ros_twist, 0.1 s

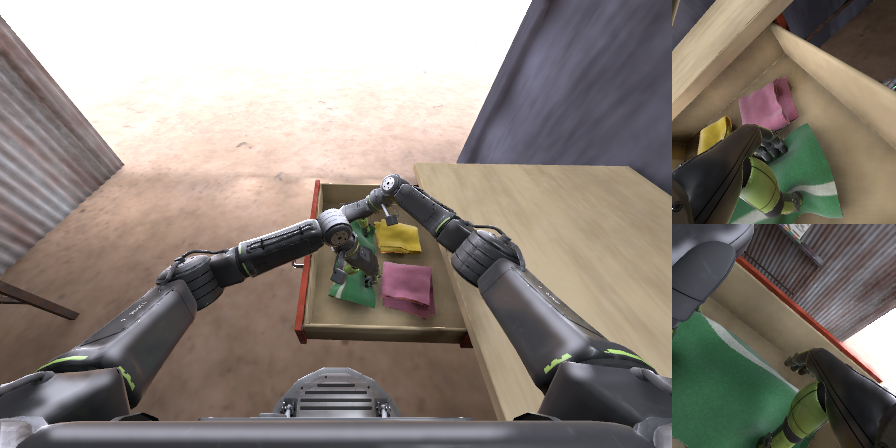R 574 -44 688, 0 9 -100, 1 100 9, 96, tips 16 -13 122, 21 106 124, 4 106 125, -13 107 122, -28 104 102. L 397 -55 696, 1 22 -98, 3 98 22, 59, tips 15 -10 124, 21 -83 125, 4 -84 125, -12 -85 122, -28 -86 109. Base. Head 0 49. Camera 100 0 1278, 66 0 -75, 0 -100 0

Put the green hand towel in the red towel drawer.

right_twist: {linear: {x: 0.002, y: -0.005, z: 0.013}, angular: {x: 0.11, y: -0.01, z: -0.03}}
right_gripper: {position: 0.096}
right_thumb: {thumb_x: 0.003, thumb_y: 0.013, thumb_z: 0.005}
right_index: {index_x: 0.000, index_y: 0.000, index_z: 0.000}
right_middle: {middle_x: 0.000, middle_y: 0.000, middle_z: 0.000}
right_ring: {ring_x: 0.000, ring_y: 0.000, ring_z: 0.000}
right_little: {little_x: 0.000, little_y: 0.000, little_z: 0.000}
left_twist: {linear: {x: -0.001, y: -0.005, z: 0.012}, angular: {x: 0.33, y: -0.01, z: 0.00}}
left_gripper: {position: 0.059}
left_thumb: {thumb_x: 0.000, thumb_y: 0.000, thumb_z: 0.000}
left_index: {index_x: 0.000, index_y: 0.000, index_z: 0.000}
left_middle: {middle_x: 0.000, middle_y: 0.000, middle_z: 0.000}
left_ring: {ring_x: 0.000, ring_y: 0.000, ring_z: 0.000}
left_little: {little_x: 0.000, little_y: 0.000, little_z: 0.000}
cmd_vel: {linear: {x: 0.000, y: 0.000}, angular: {z: 0.00}}
head: {pan: 0.00, tilt: 0.00}
